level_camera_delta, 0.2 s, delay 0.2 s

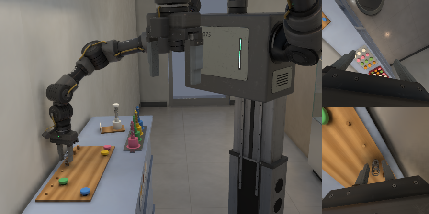R -425 611 1360, -1 100 0, -93 -1 38, 36. L 22 132 693, 0 100 0, 66 0 -75, 110. Base. Camera 657, -1 28 96, 100 3 0

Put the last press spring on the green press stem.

R500500500500500500481 L500500500 B500500500
